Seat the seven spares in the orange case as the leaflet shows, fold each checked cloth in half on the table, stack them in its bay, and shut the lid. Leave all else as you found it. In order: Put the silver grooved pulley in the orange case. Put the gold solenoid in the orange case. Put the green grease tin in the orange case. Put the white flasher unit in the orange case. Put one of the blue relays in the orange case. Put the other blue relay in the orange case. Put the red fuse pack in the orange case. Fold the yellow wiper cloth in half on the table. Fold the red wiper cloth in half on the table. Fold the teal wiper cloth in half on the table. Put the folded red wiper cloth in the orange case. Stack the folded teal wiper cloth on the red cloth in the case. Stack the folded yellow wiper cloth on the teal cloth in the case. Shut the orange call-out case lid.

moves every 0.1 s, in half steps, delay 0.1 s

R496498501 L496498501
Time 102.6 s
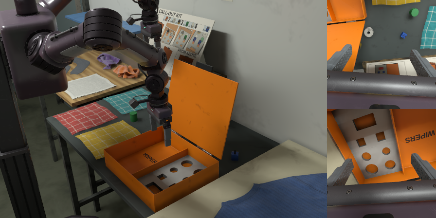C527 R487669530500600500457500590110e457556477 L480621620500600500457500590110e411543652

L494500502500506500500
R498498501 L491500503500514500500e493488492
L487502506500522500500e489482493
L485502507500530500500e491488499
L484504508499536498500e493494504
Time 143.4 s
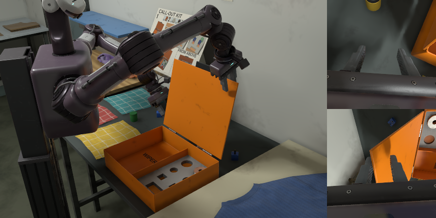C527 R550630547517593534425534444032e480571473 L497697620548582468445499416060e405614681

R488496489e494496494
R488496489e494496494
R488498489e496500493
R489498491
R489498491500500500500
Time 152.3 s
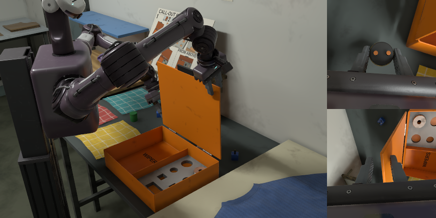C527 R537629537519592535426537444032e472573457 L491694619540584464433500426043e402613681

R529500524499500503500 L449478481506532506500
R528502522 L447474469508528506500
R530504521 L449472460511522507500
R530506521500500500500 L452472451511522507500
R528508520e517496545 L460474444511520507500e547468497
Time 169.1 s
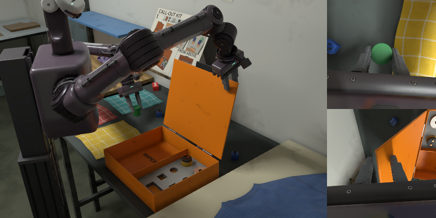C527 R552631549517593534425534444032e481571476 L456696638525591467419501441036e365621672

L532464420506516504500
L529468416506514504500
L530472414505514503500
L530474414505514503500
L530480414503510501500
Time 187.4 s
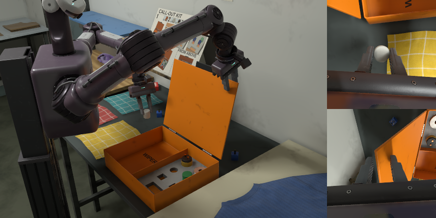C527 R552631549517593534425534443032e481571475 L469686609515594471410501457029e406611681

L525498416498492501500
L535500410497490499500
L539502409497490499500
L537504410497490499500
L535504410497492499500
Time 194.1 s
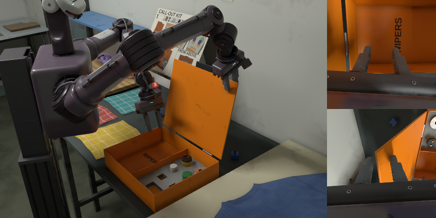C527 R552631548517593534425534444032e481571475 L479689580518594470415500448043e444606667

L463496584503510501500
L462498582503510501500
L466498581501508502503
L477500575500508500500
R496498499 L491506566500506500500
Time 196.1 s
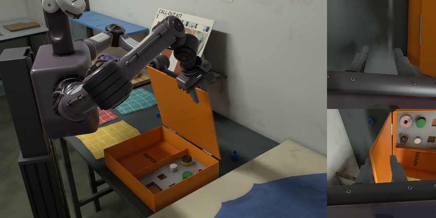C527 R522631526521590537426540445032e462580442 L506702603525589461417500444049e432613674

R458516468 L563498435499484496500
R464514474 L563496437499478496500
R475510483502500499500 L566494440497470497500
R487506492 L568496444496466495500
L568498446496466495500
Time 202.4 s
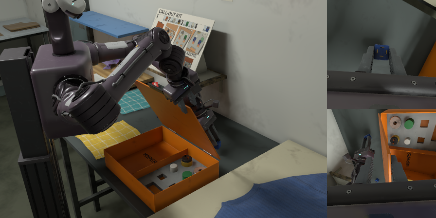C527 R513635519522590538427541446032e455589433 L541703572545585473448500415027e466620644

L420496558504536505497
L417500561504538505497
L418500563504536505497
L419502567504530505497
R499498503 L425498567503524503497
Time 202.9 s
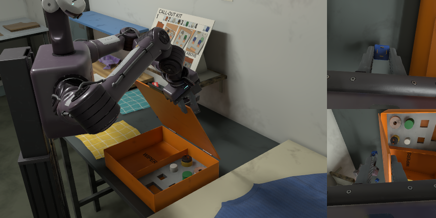C527 R513635519522590539427541446032e455589433 L519703588530588464423501437027e451615662

R505494509 L428498568501518502500e432488542
R516488516498500501500 L432498569501514502500e430490538
R527482525 L437494563501512502500e431492534
R538480532498500501500 L439490558503510501500
R541482535498500501500 L443486551503506501500
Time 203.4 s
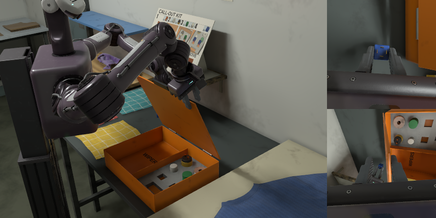C527 R518633523522590538427540445032e458585436 L501702607523589461414500449027e431612675

R541484535498500501500 L448482545
R541486535499500503500e531464549 L450478540501502502500
R543488534e529468549 L448476534
R542492532498500501500 L449474525503502501500
R542494532498500501500 L448474513503502503500
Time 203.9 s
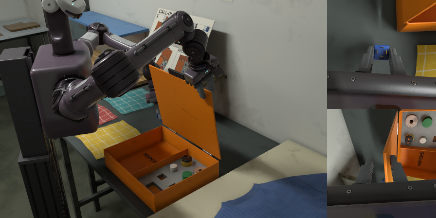C527 R530629532519591536426538444032e467575449 L487696618522590461413500451027e411612680

R543496534 L448472496506504504500
R542500532500500500500 L449472481510506505500
R542502532499500503500 L449474468510508505500
R542504532 L453474459510506505500
R542506532 L465478451508504506500
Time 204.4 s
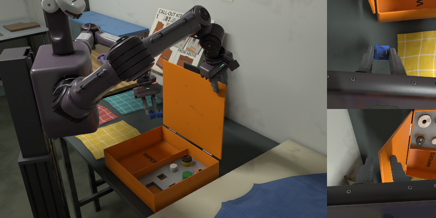C527 R543629542517592535425535444032e475572463 L473689615517593467410500456027e403612681

R540508531498500501500 L480484439506502504500
R534508525 L501490426503498501500e580468488
R522506516 L518496414500492500500
R510502505 L530498406497490499500
L535500402497490497500
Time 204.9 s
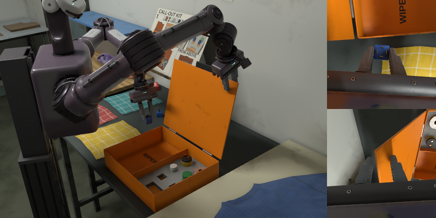C527 R552631549517593534425534443032e481571475 L473687596515594471411500454027e420606678

L535504402495490497500
L533506403495490497500
L528508400492492494500e592500433
L521512398489494493500
R498500501 L519514399489494491500
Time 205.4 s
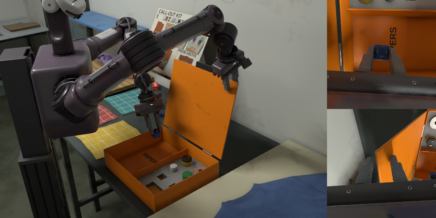C527 R552631548517593534425534443032e481571476 L481689568521592467416500446027e449603662

L519514399489494491500
L518516401489494491500
L520516407489494491500e549524431
L521516413491496492500
L521518419492498494500
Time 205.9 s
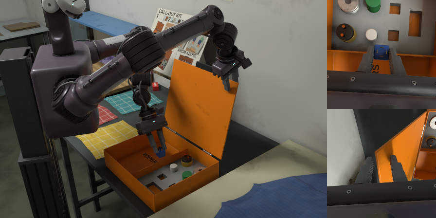C527 R552631548517593534425534443032e481571476 L486693541529587460419500442027e466610642

L523520423491500492497
L520520428493500492497
L515516444494500496497
L511510465495500497497
L506504485497500497497
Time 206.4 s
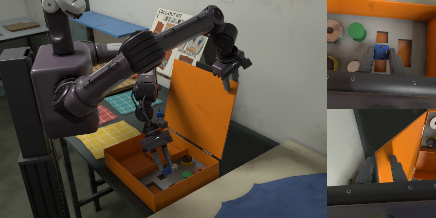C527 R552631548517593534425534443032e481571475 L491699522533583454419500441027e473617626

R497498503500500500500 L501500497499500498497
L499498503500500500497
L497498503500500500497
L496498501500500500497
L498498501500500500497
L498498501500500500497
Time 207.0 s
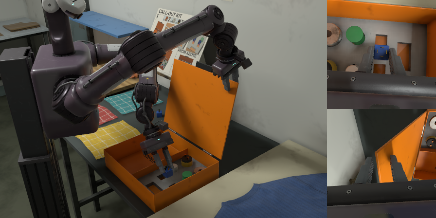C527 R552631548517593534425534443032e481571476 L492699520533582454419500441027e474618624

L499498503500500500497
L499498503499500498497
L498498501499500498497
L496500501500500500497
L496498501500500500497
L499498503500500500497
L501502497500500500497
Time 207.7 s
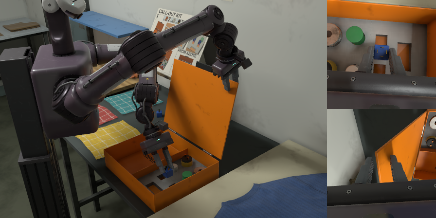C527 R552631548517593534425534443032e481571476 L492699520534582454419500441027e474618624

L506506492500498500497
L511512484500498500497
L516518478
L518520477498500501497
L516518480498500501497
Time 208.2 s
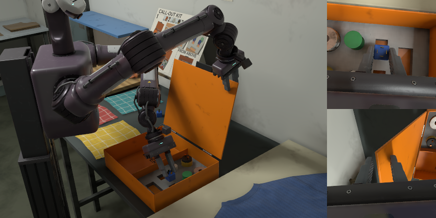C527 R552631548517593534425534443032e481571476 L495702517534582454420500440027e474620620

L509514484499498498497
L502510493499500498497
L500504500500500500500
L499500503500500500497
L498498501500500500497
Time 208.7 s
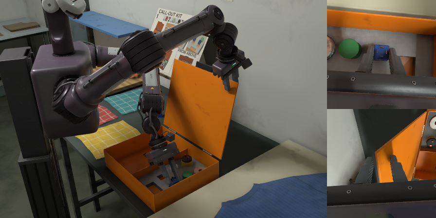C527 R552631548517593534425534443032e481571476 L498706513534582454420500440027e475623616

L498500501500500500497
L498498501500500500497
L496500501500500500497
L496500501497500499497
L497504503497500499497
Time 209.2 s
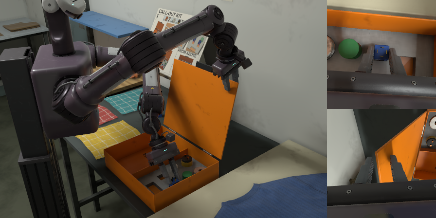C527 R552631548517593534425534443032e481571476 L497706513534582454420500440027e475623616

L499504503500500500497
L498506501500500500497
L498508501500500500497
L499508503500500500497
L498506501500500500497
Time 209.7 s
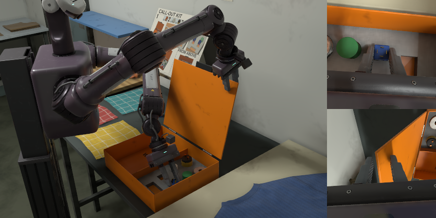C527 R552631548517593534425534443032e481571476 L498708513534582454420500440027e475624616

L498508501499500498497
L498508501499500498497
L499504503500500500497
L497500503500500500497
hold
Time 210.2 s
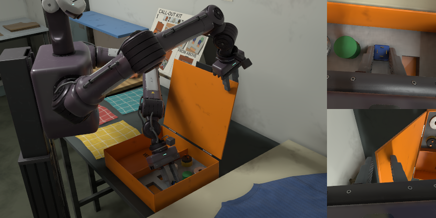C527 R552631548517593534425534443032e481571476 L498710513534582454420500440027e475625616

L498498501
hold
L498498501500500500510
L498498501500500500506
hold
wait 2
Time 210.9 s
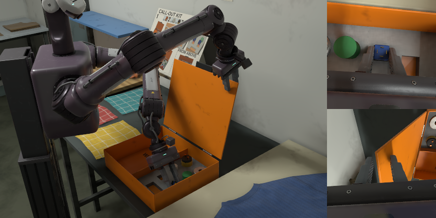C527 R552631548517593534425534443032e481571476 L497710513534582454420500440027e475625616

hold
hold
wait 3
L496490506
L493480511
L491468516
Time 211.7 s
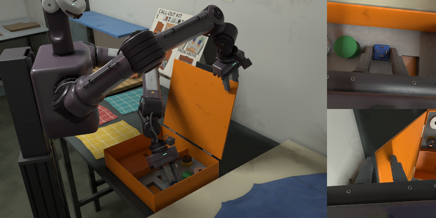C527 R552631548517593534425534443032e481571476 L497709513534582454420500440033e475625616

L486462522
L480462536503500501500e499468534
L477466550505502503500
L472470566506502506500
L468474580507502508503
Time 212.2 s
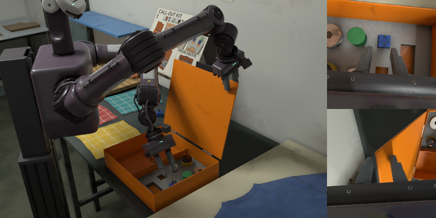C527 R552631548517593534425534443032e481571476 L494700522534583455420500441033e474618624

L466476587508502506500
L467478589508502506504
L471480590511502507500
L476480592511504507500e457468567
L479482596511506507500e448466570
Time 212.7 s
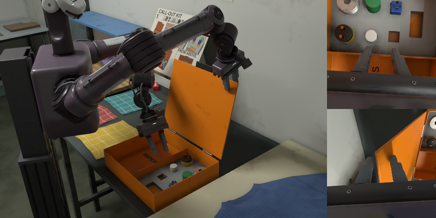C527 R552631548517593534425534443032e481571476 L486694545528588461419500442037e466610643

L480484597511506509500
L481486595511506509500
L481486595509506508504
L476490592508506506500
L472492592506506504506
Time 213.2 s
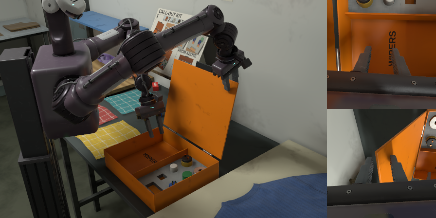C527 R552631548517593534425534443032e481572476 L481690571520593468416500446037e450604662

L467494591503506501500
L465496590502506499500e395510552
L464500588502508499500e392514542
L465500585500506500503e387522534
L471504584
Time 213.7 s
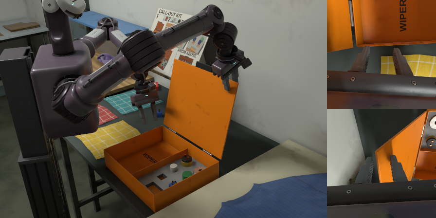C527 R552631548517593534425534443032e481571476 L473688596517594470412500452043e422606678

L477508584497496499500
L487510580494484496500
L494514578491472492500
L500516576491468491500
L502518575491468491500
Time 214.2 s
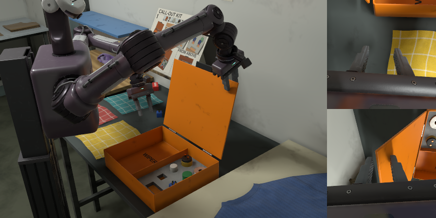C527 R552631549517593534425534443032e481572476 L468691619523592467418500443046e390616680

L503518573491468491500
L503516571491468491500e439524474
L503514565493468492500e446520476
L504512558493466492500e454516477
L503514547495466491500
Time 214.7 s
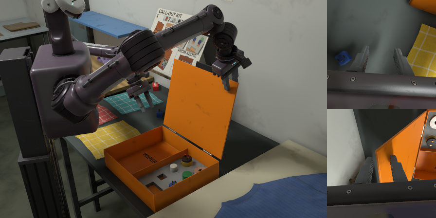C527 R552631549517593534425534443032e481572476 L470696639541586469439500421046e369623674

R499500498 L504510539497466492500
L503510533497466492500
L502508531499466492500
L501508529499466492500e477516480
L501510529497466492500
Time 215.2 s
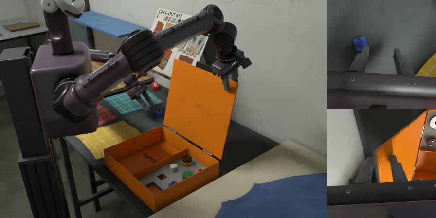C527 R552631549517593534425534443032e482571476 L471699650555581481467501406046e360625668

L502508531497466492500
L501508529500466494500
L501506521500472494500
L499504515499482496500
L498500507499492498500
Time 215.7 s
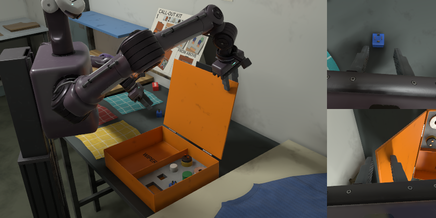C527 R552631549517593534425534443032e481572476 L472702658564577498497500400046e355628664

hold
L499500498
hold
Le506492506
L508504497
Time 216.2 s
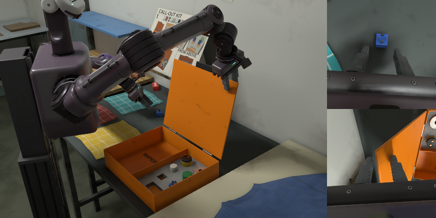C527 R552631549517593534425534443032e482572476 L472702659564577500501500400046e354628664

L516510499e530486526
L523516499502500499500e541476535
L527518499e553474537
L527520499e550476536
L523518499e547482528
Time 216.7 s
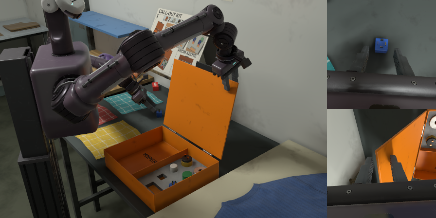C527 R552631549517593534425534443032e482572476 L477706659564577501501500400046e363623670

L516516499e539484523
L514514497e538486519
L510512499
L506508498
L501502497
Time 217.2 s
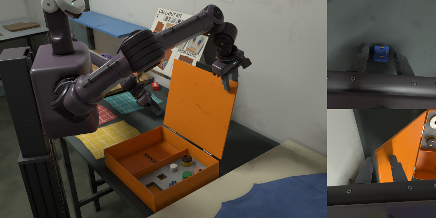C527 R552631549517593534425534443032e482571476 L482711659564577501501500400046e373619676

hold
L499498498
L499498498500502500497
hold
hold
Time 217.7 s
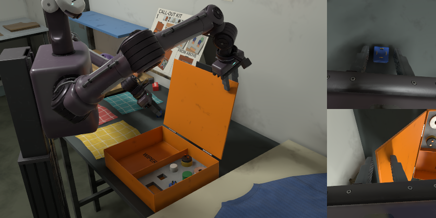C527 R552631549517593534425534443032e481571476 L482711659564577500500500400046e374619676

hold
L497498499500500500497
L499498498500500500497
L499498498
L499498498500500500497
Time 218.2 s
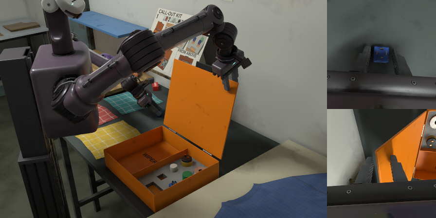C527 R552631549517593534425534443032e481571476 L482711659564577500500500400040e374619676

hold
L499498498502500499497
hold
L497500499500500500497
hold
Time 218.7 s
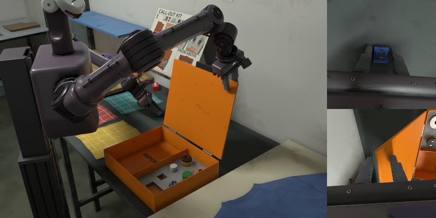C527 R552631549517593534425534443032e481571476 L482711659564577500500501400031e374619676

L499498498500498500497
hold
L499498498500500500497
hold
L499498498500500500497
L499498498500500500497
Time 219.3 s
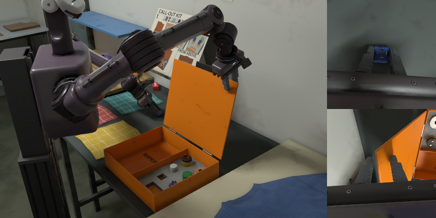C527 R552631549517593534425534443032e481571476 L482711659564577500501500400027e374619676

L499498498500500500497
L497498499500500500497
L497498499502500499497
L499498498502500499497
L499498498500500500497
L499498498500500500497
L499498498500500500497
L499498498500500500497
L497494497500504500500
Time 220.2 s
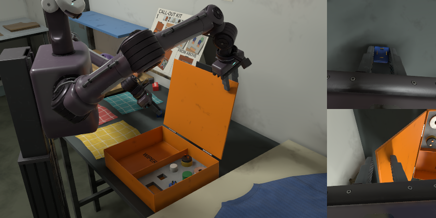C527 R552631549517593534425534443032e481571476 L482711659564577501501500400027e374619676

L491486492501508502497
L484476484499512504497e486490496
L481470475500518506497
L480472465501524508497
L485472461502530506497
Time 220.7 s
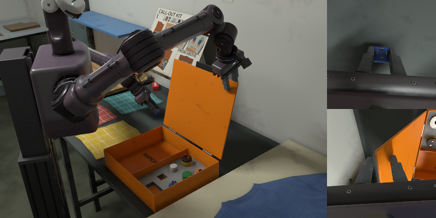C527 R552631549517593534425534443032e481572476 L479706655561579493489500401027e370618675

L484474457503534508497
L483476455503534508497
L485476454503534508497
L483478455503534508500
L484478453503534508497
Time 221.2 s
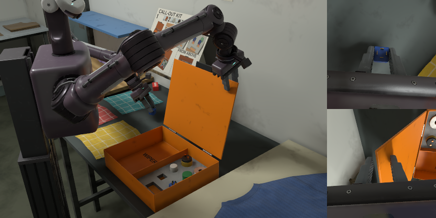C527 R552631549517593534425534443032e482572476 L474700644551583478458501409027e369617674

L484478451503532508497
L485476448505532509500
L487476443507532508500
L489476436507532508500
L492476433509532509500
